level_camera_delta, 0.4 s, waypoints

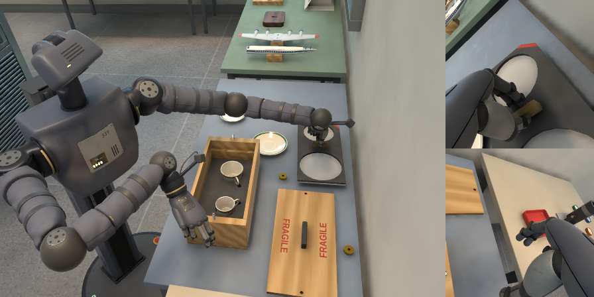R -126 866 647, 3 100 -1, 59 -3 -81, 76, tips 15 1 124, 24 92 126, 6 92 126, -10 40 66, -21 39 59. L 318 997 1151, 0 100 0, -19 0 -98, 5, tips 15 -36 124, 22 -57 125, 6 -56 125, -10 -42 57, -21 -38 54. Base. Camera 1054, -5 66 75, 100 7 0

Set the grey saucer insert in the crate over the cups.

R494499495500497500501t500500500i500500500m500500500r500500500l500500500 L474407471499528499495t506460476i498521490m499520488r500500499l501500500
